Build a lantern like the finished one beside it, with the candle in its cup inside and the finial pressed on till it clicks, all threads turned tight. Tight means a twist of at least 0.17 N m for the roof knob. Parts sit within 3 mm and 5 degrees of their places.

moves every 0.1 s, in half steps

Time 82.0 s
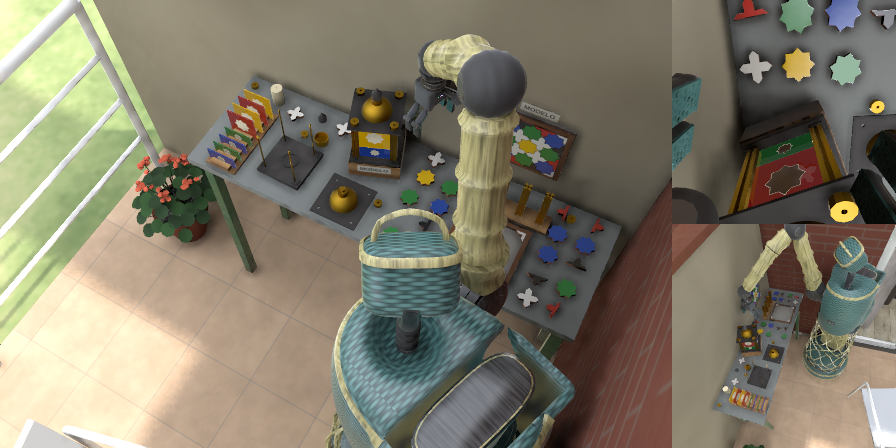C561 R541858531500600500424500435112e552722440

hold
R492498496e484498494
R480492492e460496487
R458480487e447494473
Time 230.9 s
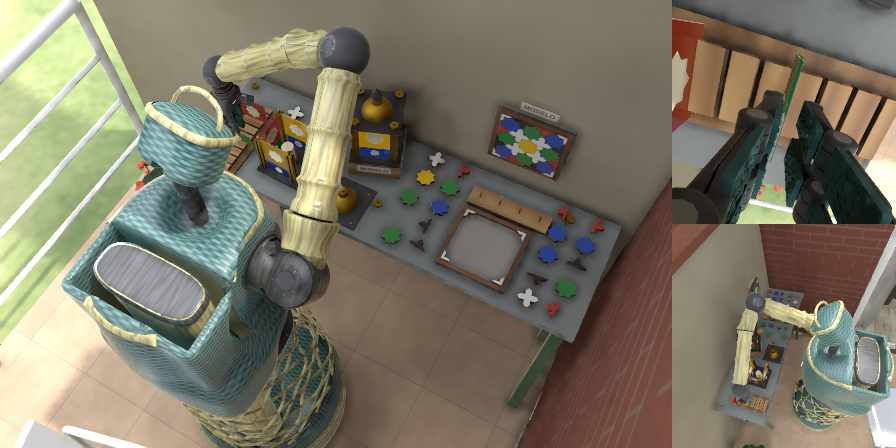C561 R398898566500600500450500413014e488777516

Re500502500
hold
hold
R500510500
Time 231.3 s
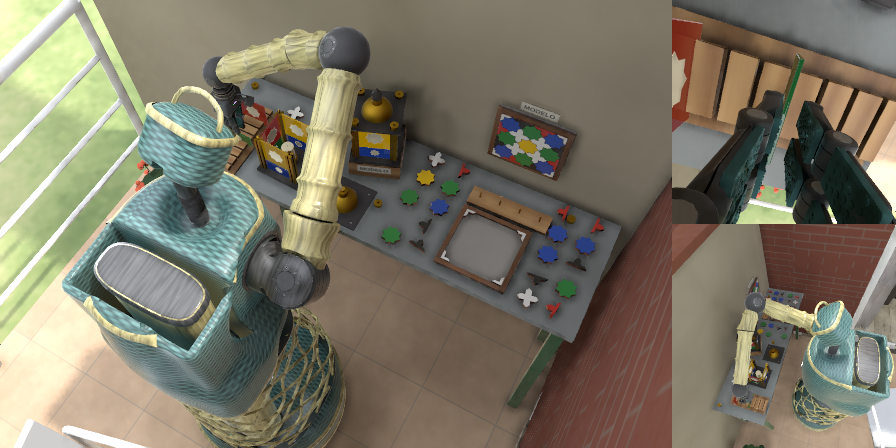C561 R398898566500600500450500413014e488777516

R500522500
R500530500
R500532500
R500530500
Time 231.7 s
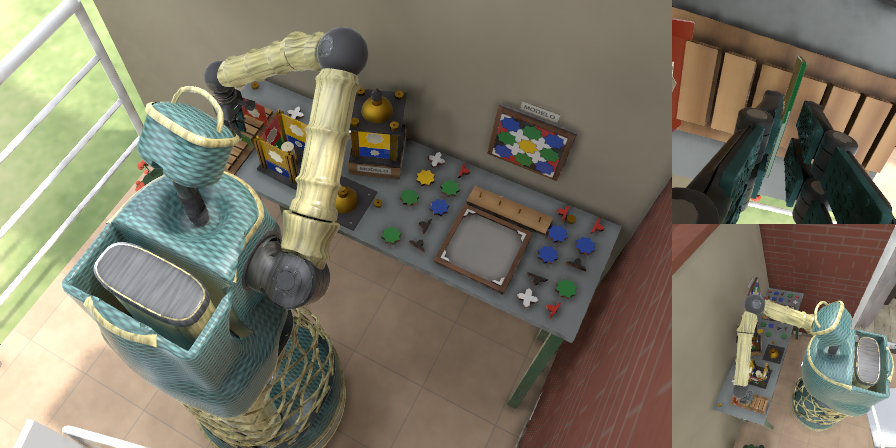C561 R398903566500600500450500413014e486779517

R500524500e497514510
R500514500e499510506
Re500504503
hold
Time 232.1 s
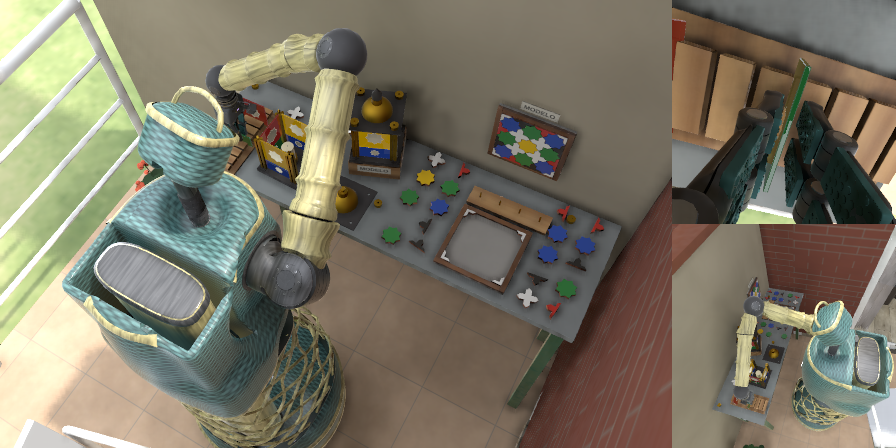C561 R398906566500600500450500413014e486781519

R499500498500500500486
hold
R500502500
hold
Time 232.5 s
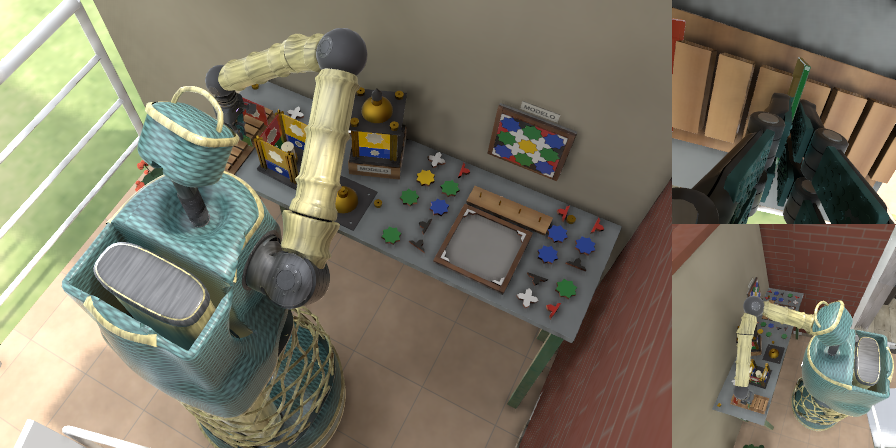C561 R398906566500600500450500413003e486781519

hold
hold
R500488500
R500470500
R500446500e511476481
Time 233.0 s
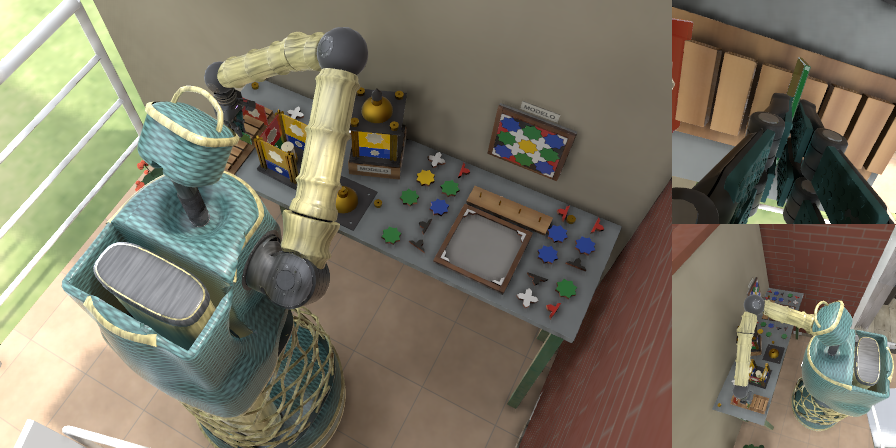C561 R398902566500600500450500413003e486779518

R500428500e514470476
R502412499e517462469
R503402498e519458465
R514402492e528460461
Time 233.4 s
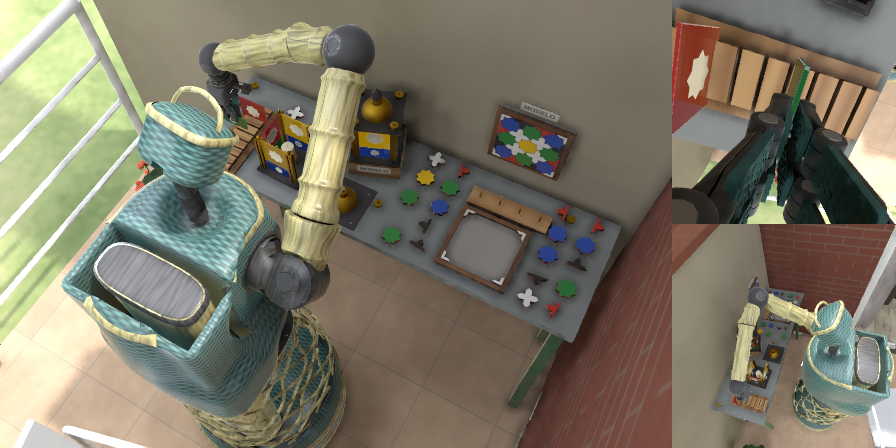C561 R399882565500600500450500413003e490771511

R526412485499496498500e538464458
R537434479499478498500e551482465
R544456476500458500500e563502474
R552474472500444500500e574516475
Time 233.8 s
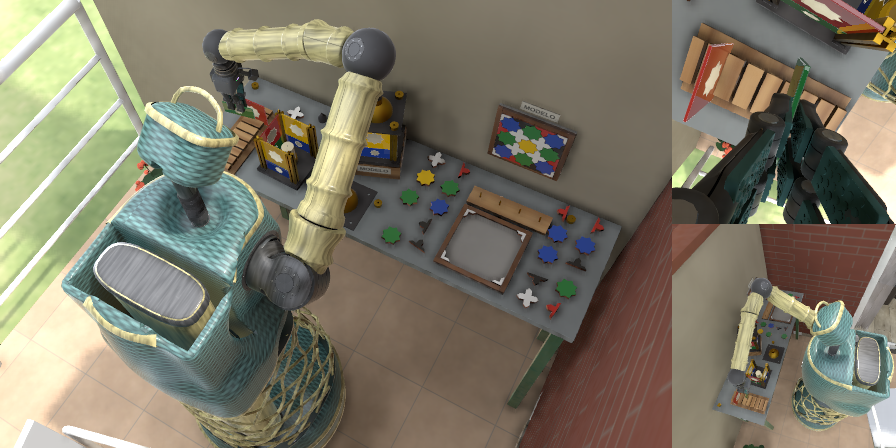C561 R407868560500600501470501405003e501767503

R561484468497436500500e582524474
R570488460497432500500e588528469
R578490454499432498500e593528460
R583492453500432500500e594532455
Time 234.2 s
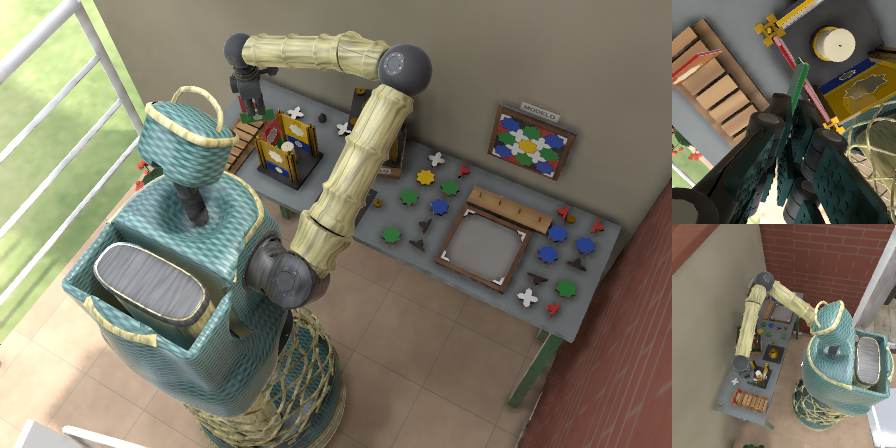C561 R423865552500600500520500402003e520772496

R583492453499430498500e593536450
R581492454499430498500e589538448
R580494456499432498500e584538445
R574494458497436500500e575536447
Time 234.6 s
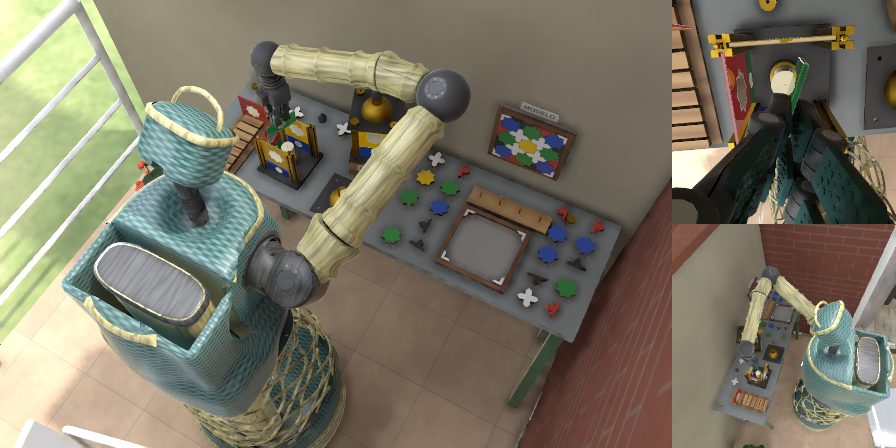C561 R440863542500600500566500424003e540780484

R566496464499444498500e561534452
R549506475499458498500
R531516481499470498500
R515526490499484498500
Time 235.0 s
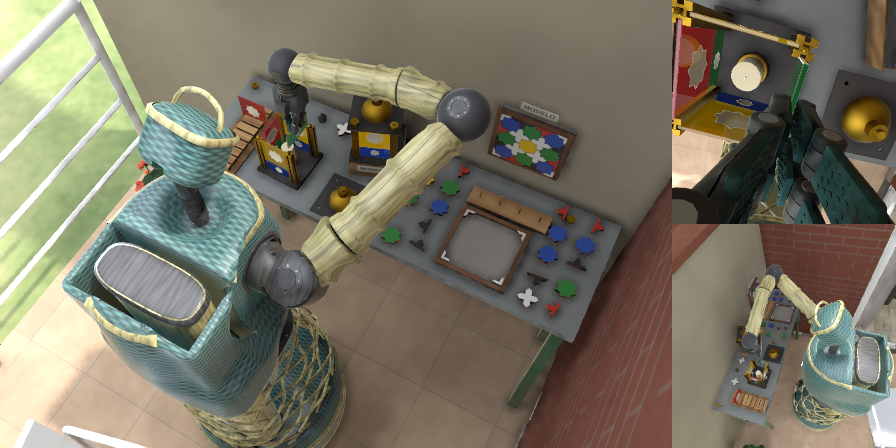C561 R450865536501600500584500446003e551787476

R508530497
R502520499
hold
hold
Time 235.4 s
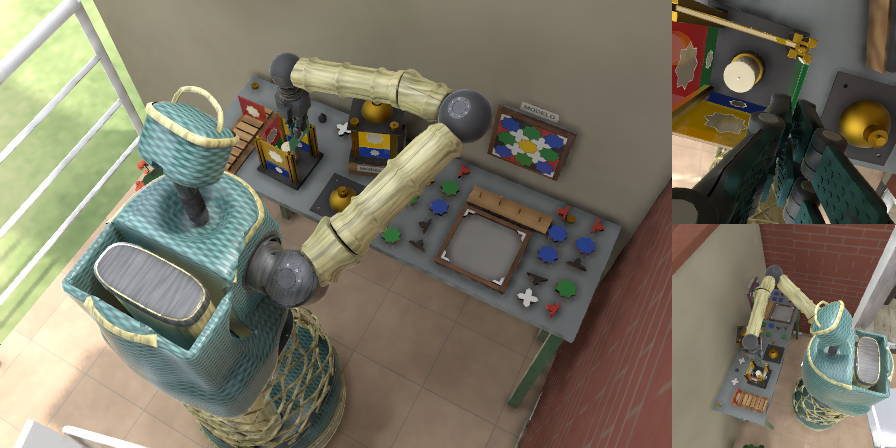C561 R451868536501600500585499447003e552788476

hold
hold
R498502501
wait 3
R500510500501500502500
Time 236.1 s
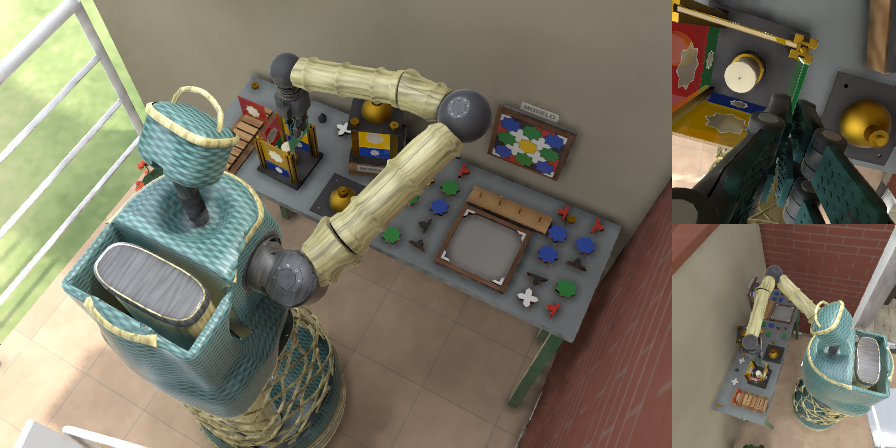C561 R451868536501600500585499447003e552788476

R500518497501500504500e510518500
R500520497e508518501
R500518500e504512505
R498512501
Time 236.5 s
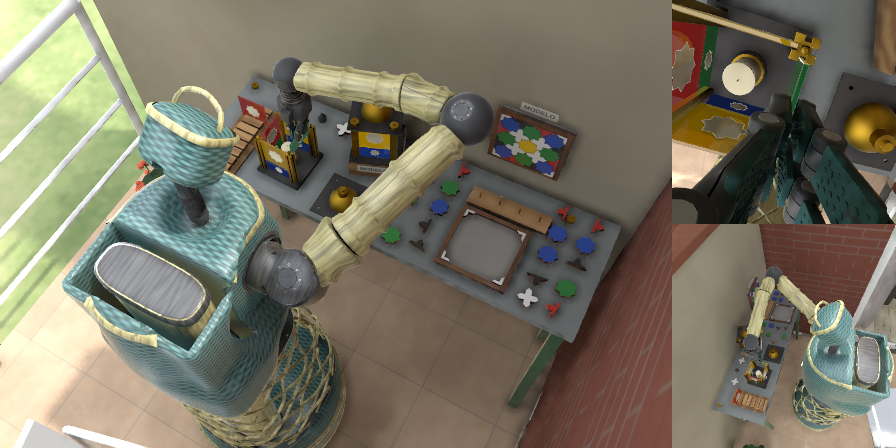C561 R451872536499600500585501447003e553791476

hold
hold
hold
R500518500
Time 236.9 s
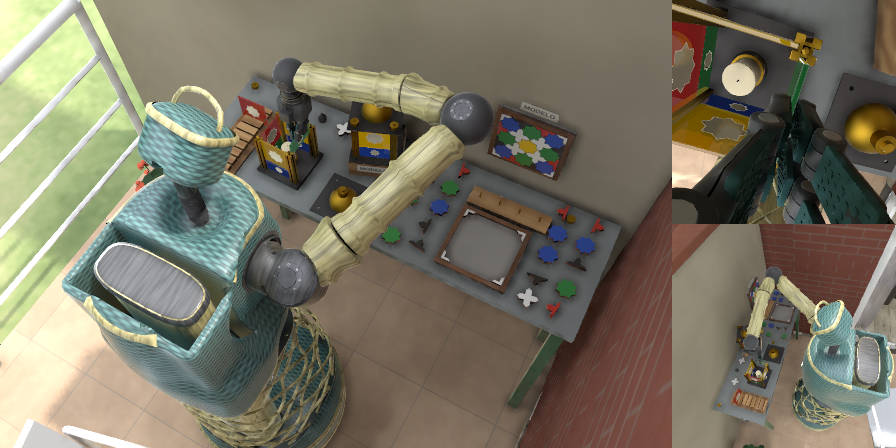C561 R451872536499600500585501447003e553791476

R499540498
R500564500e499528518
R500582500500502500500e501540524
R500590500e501544527
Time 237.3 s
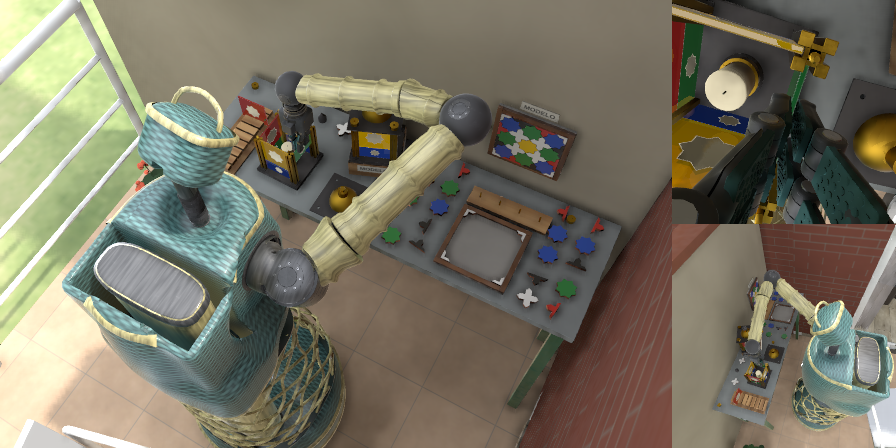C561 R451887536499600500584501446003e553797480

R500588500502500499500e501542527
R500578500e500538523
R499566498e499532518
R499546498e500524513
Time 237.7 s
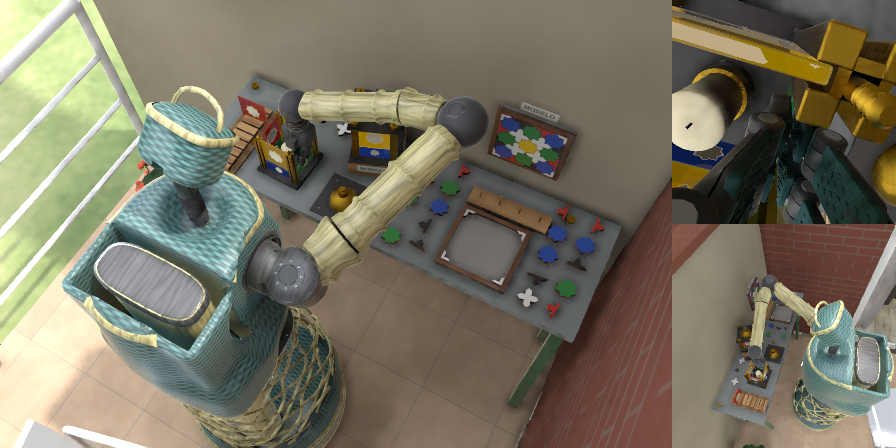C561 R451903536499600500584501446003e553805485

R499526498
R500514500
hold
hold
R500510500
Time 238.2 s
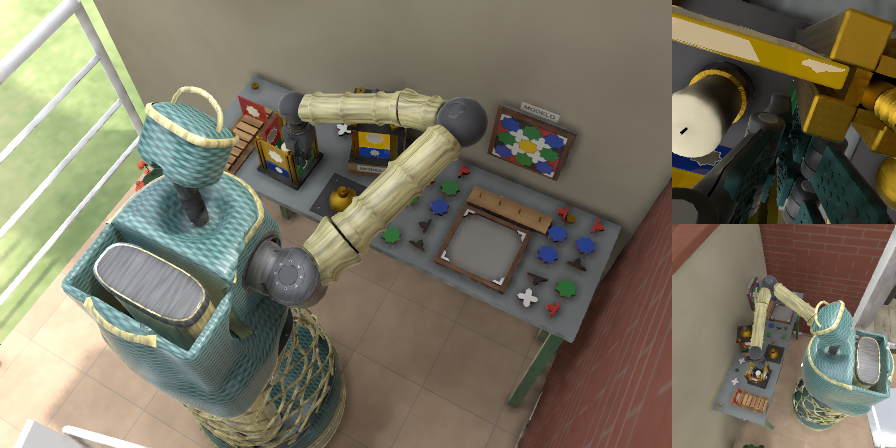C561 R451903536500600501585501447003e553806486

R500504500499500498500
R500500500
R500496500498498497500
R500500500
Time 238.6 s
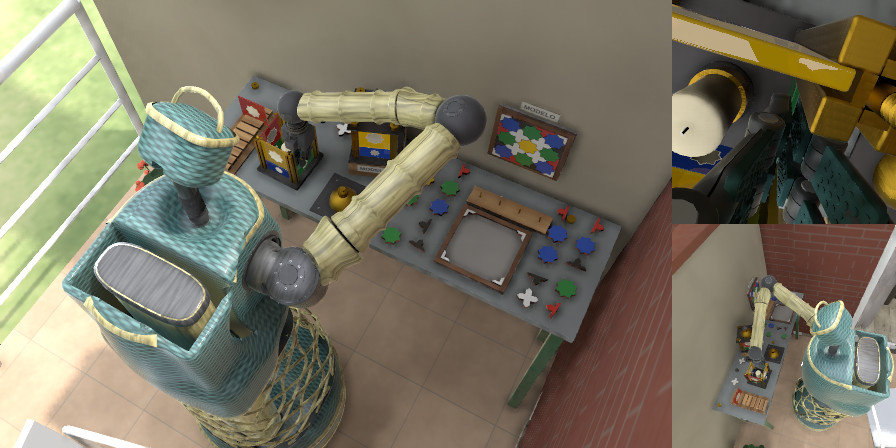C561 R451903536501600500585499447003e552805487

R500506500
R500512500500500500500
R500512500
R500514500
hold
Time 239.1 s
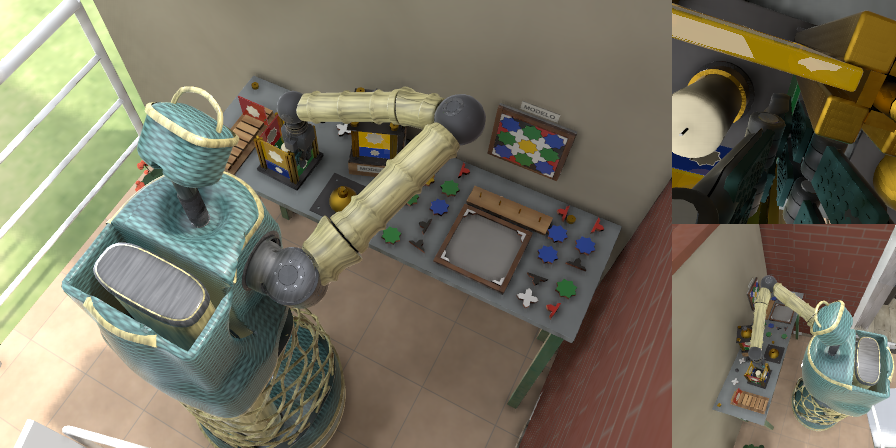C561 R450903536501600500585499447003e552805487

hold
R500514500498500501510
R500514500500500500508
hold
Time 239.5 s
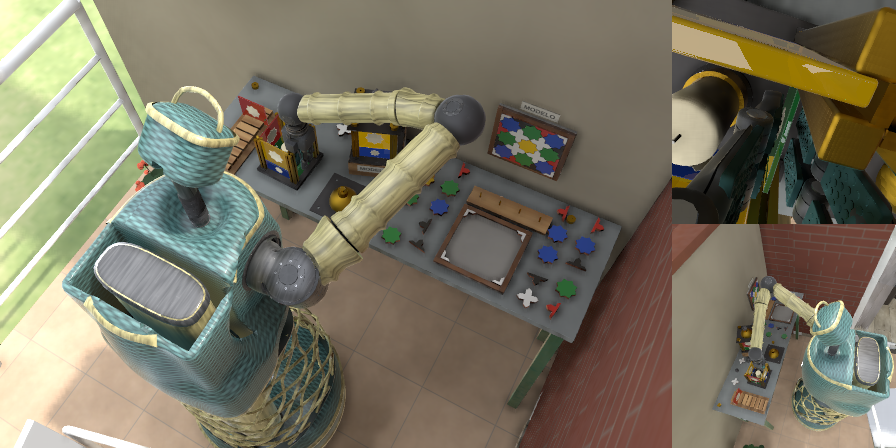C561 R451905536501600500585499447014e552806487

hold
hold
hold
hold
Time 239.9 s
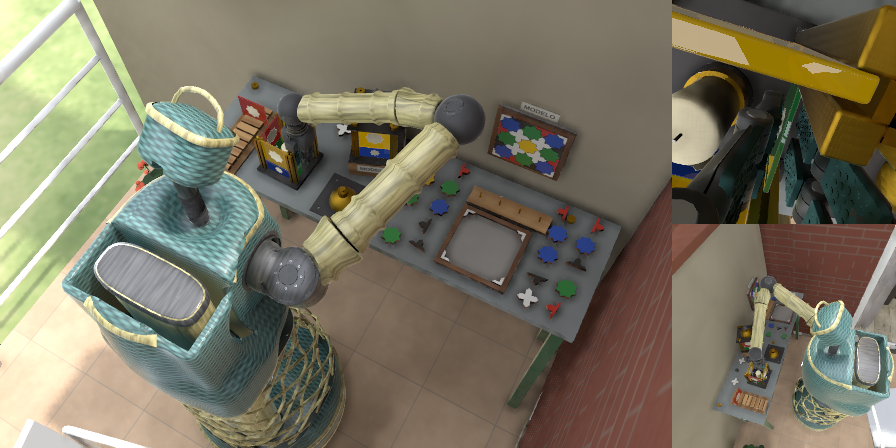C561 R451905536501600500585499447014e552806487

R500486500e503498495
R499464498e504488489
R500436500e504470479
R498414501e499452473
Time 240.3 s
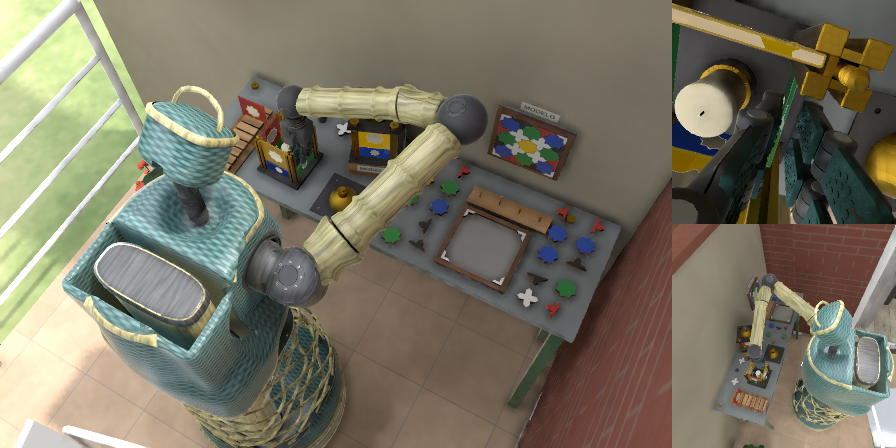C561 R451894536501600500585499447014e553803485

R498400501e498448468
R496402501e498452471
R492424509498506501500e490460485
R483448521498516501500e480466503
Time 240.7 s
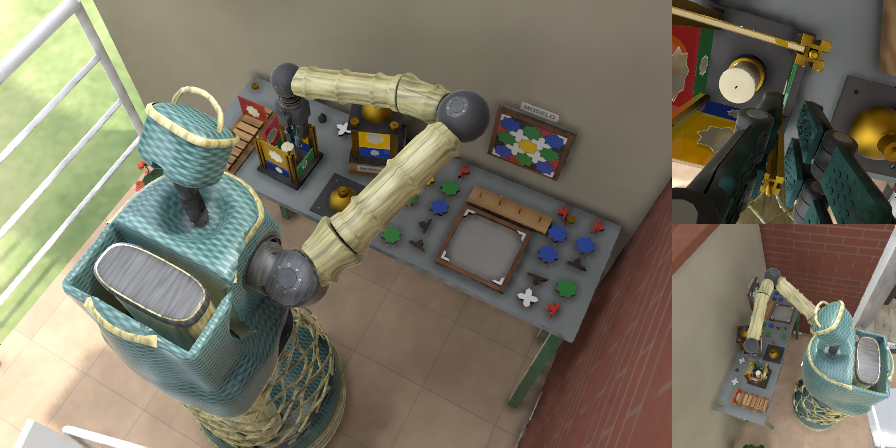C561 R449875537500600500583500444014e552792479

R466474541499536498500e459472532
R450494562499556498500e441474554
R438502574500566500500e428474564
R435502579501570502500e422472563
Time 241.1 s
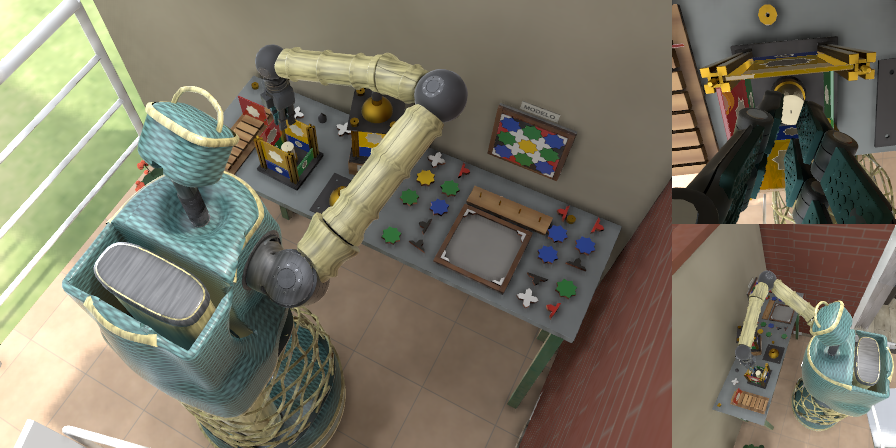C561 R440873549501600499559499419014e540786489

R435502579503572500500e417474560
R435504579502572499500e415478556
R435502579502570499500e415480554
R434502577503570500500e414482549
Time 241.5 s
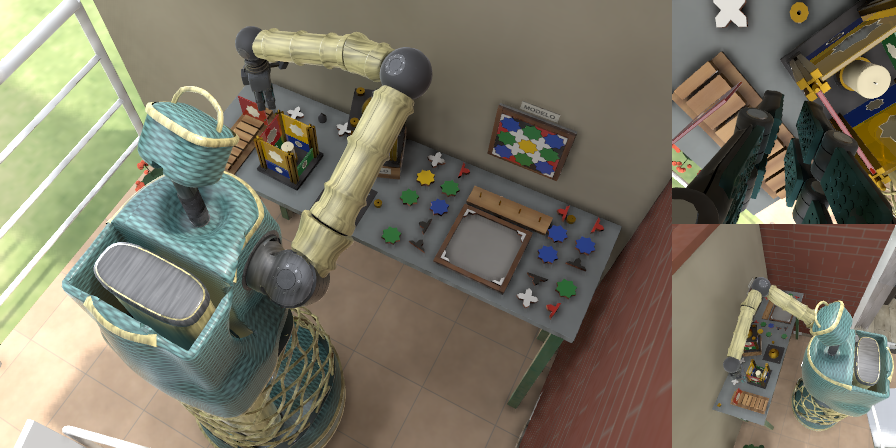C561 R424873568501600499503499400014e521781502

R438504574503570500500e416484542
R445504566503566500500e421488536
R458508553503560500500
R468516540503552500500
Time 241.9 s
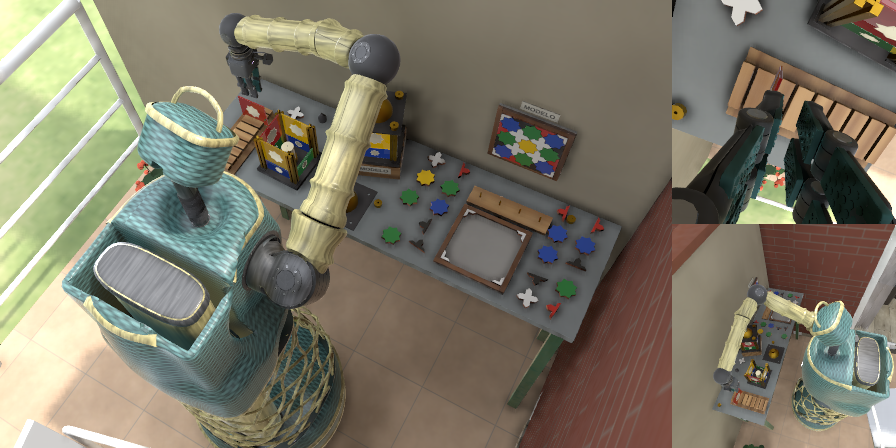C561 R413874581501600499457500410014e504779510

R473534531501530502500
R477552526501510502500e473528531
R486556518e485532527
R496542508e494520515
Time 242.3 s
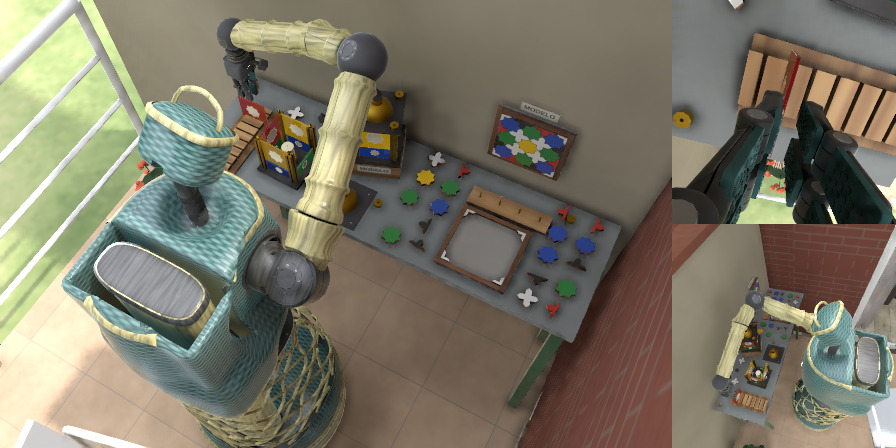C561 R409884586500600499449500414014e498782516

R500522500
hold
R500502500
hold
R499504498
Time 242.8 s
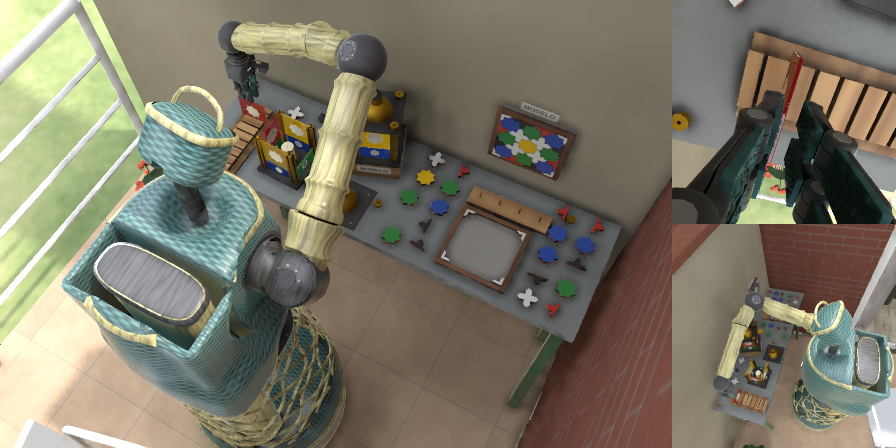C561 R409886586500600500449500414014e497784516

R499512498
R500522500
R500530500
R500534500
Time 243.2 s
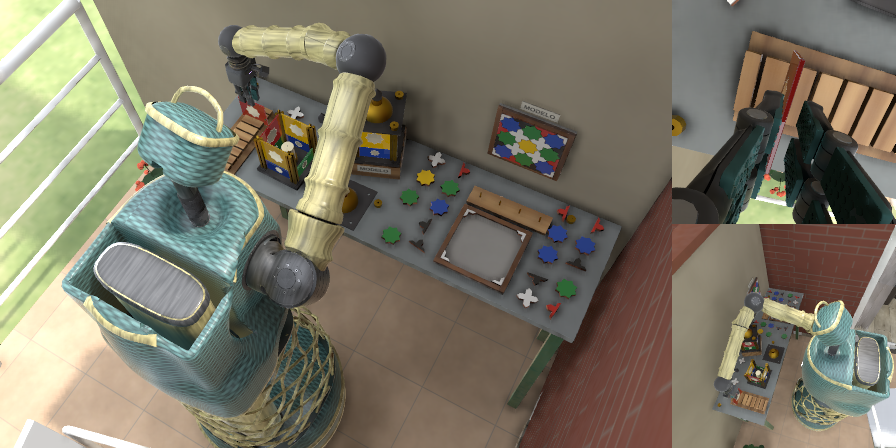C561 R409889586500600500449500414014e497785517

R500532500e500518510
R500526500
R500516500
hold
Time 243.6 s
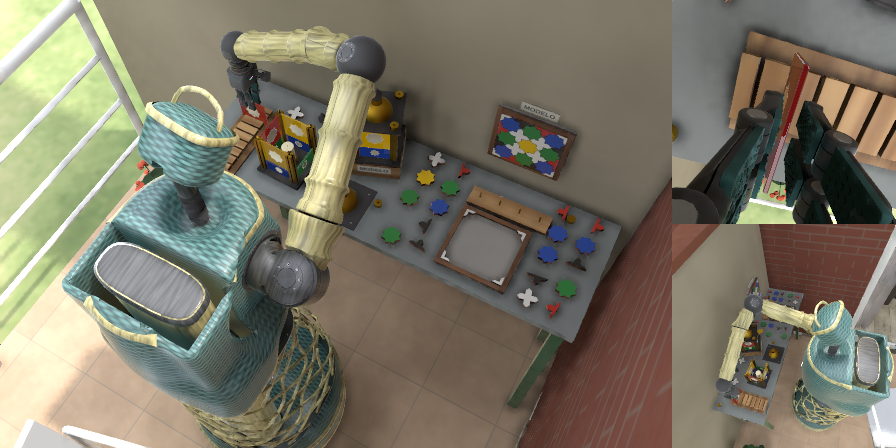C561 R409895586500600500449500414014e497788519

hold
R500500500500500500486
hold
hold
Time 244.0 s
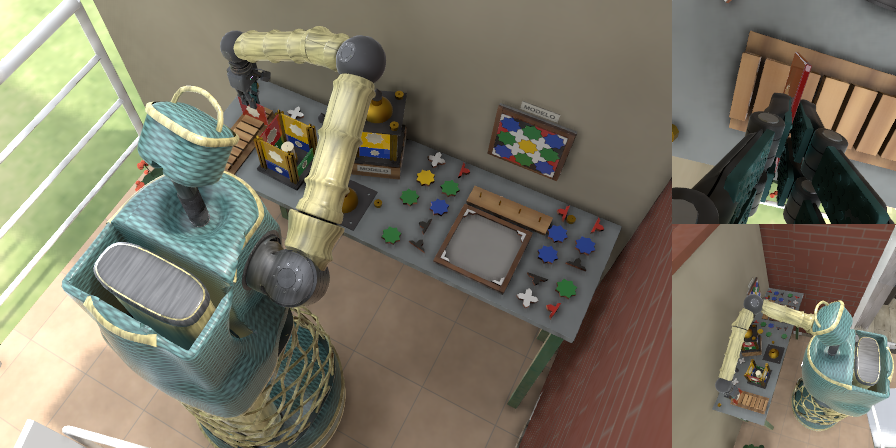C561 R409895586500600500449500414003e497788519

hold
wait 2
R500488500
R500470500
R499444498e503476485
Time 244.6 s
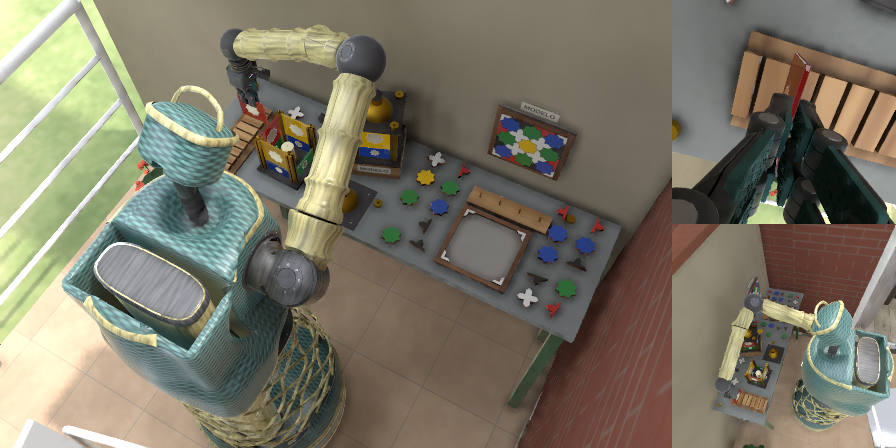C561 R409891586500600500449500414003e497786518

R499426498e505470481
R500408500e506462475
R502400499e506458472
R510402487e514456466
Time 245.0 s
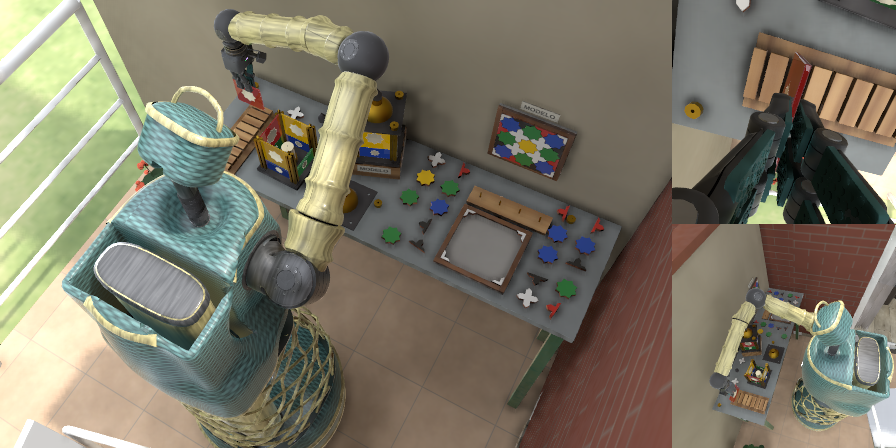C561 R409872586500600500449500414003e498778513

R520410474500496500500e525458460
R529434465500478500500e537476463
R535456460499458498500e549494469
R541474452497444500500e563506471
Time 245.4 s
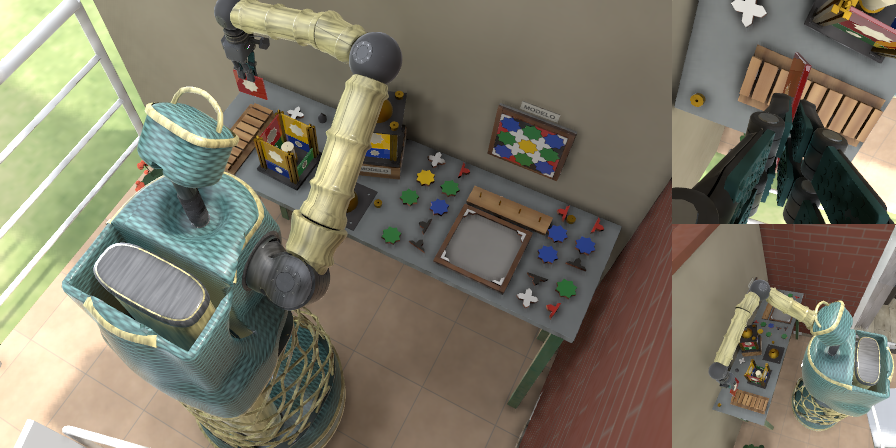C561 R415857578500600501463501407003e506772504

R547484443497436500500e573512466
R555490431500432500500e580518460
R561492425500430500500e588522454
R565492424499430498500e587524449
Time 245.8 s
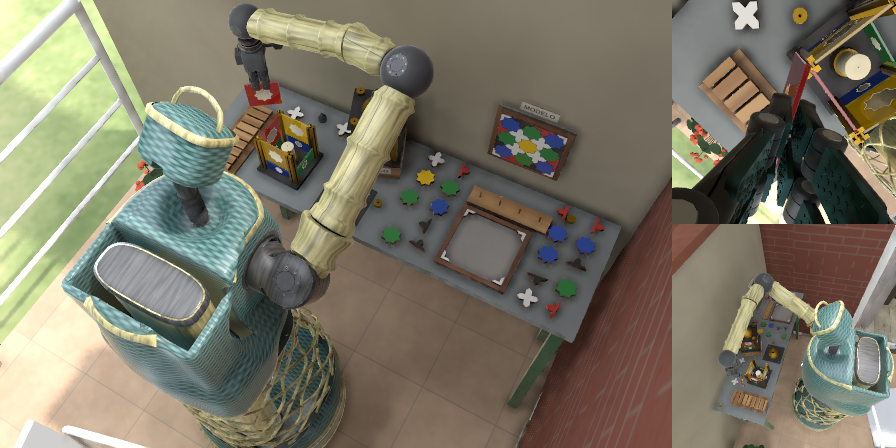C561 R427853564500600501513501401003e524775495

R565494421497430500500e585528446
R565494421497430500500e584534445
R564494422497432500500e578534444
R557494430499436498500e568530444
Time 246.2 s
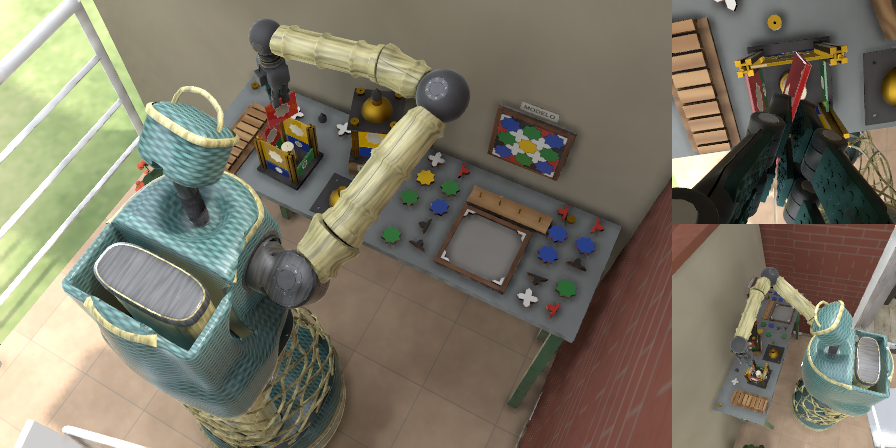C561 R439852550500600501555501417003e542782483

R550498438499442498500e557530450
R537506453499456498500e544528466
R525516470497470500500
R513528485497484500500
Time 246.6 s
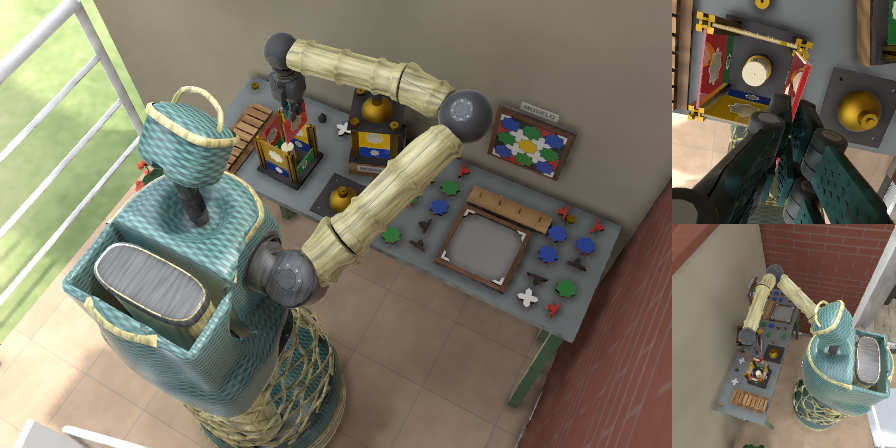C561 R450852537500600501584500445003e552788475

R505532494
R500522497
hold
hold
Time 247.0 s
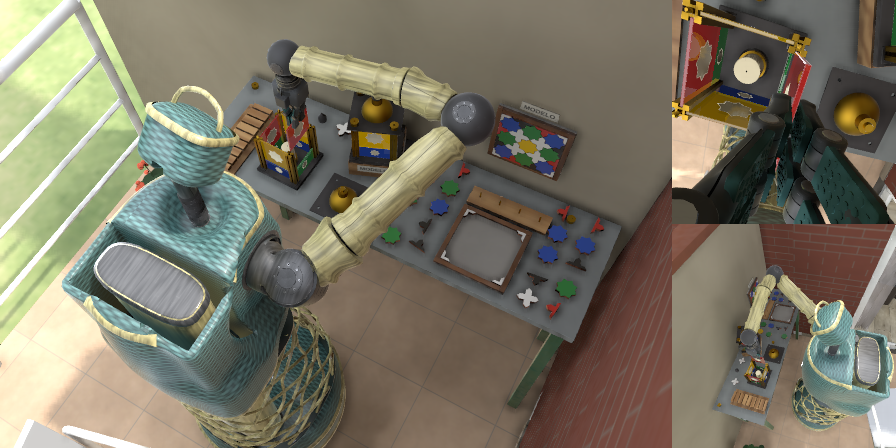C561 R451856536500600500585500447003e553789475

R500500500
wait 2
R498508501
R497516500
R499522498
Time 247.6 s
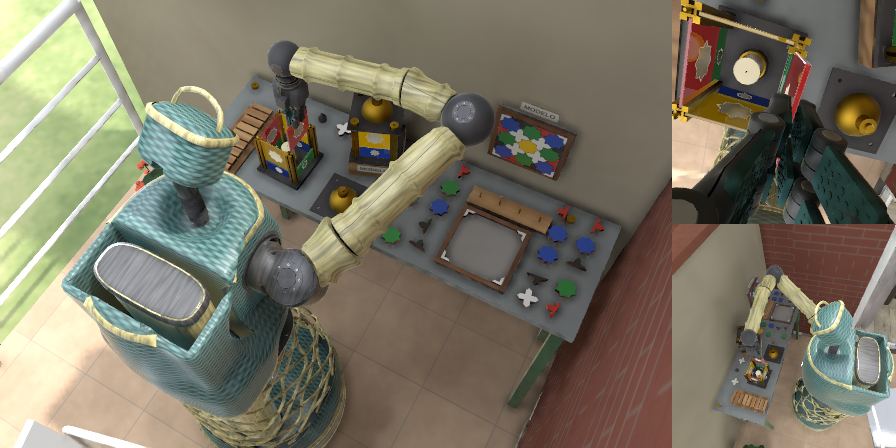C561 R450858536500600500585500447003e553790475

R500520500
R500512500
hold
hold
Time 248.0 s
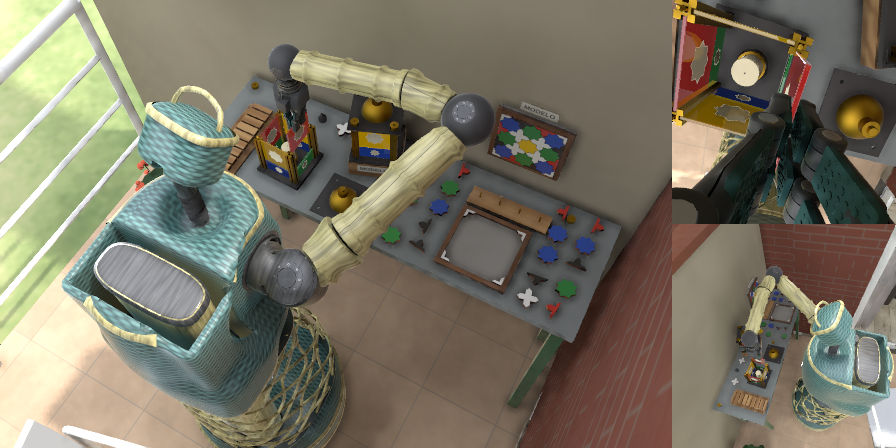C561 R450860536500600500585500447003e554791475

R500518500e501512507
R500536500500500497500e503522513
R500560500
R498574501
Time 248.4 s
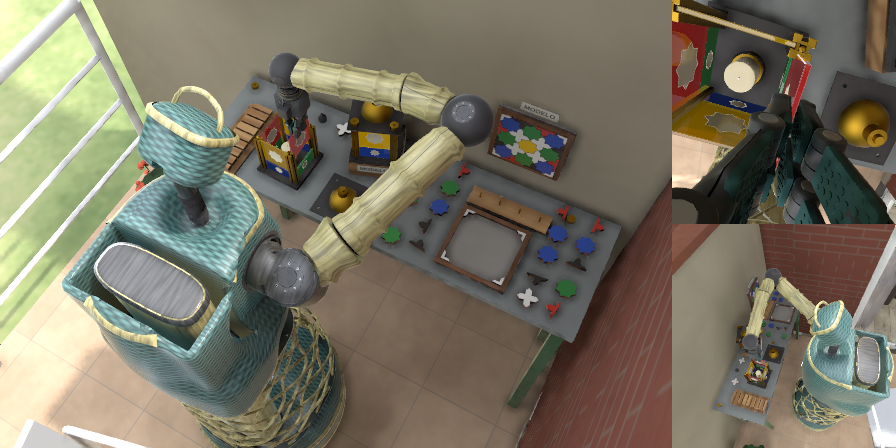C561 R451870536501600500585499447003e554794478

R497572500
R499560498e502530516
R500542500
R500528500
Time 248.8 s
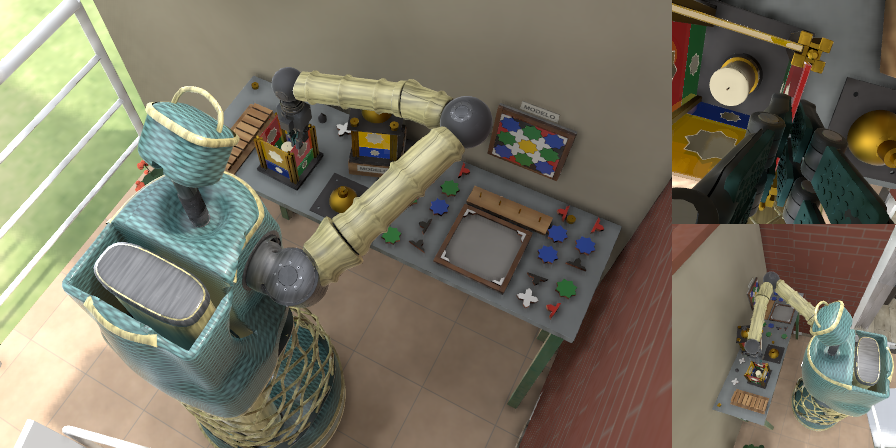C561 R451881536501600500585499447003e554800481

hold
R500504500
hold
hold
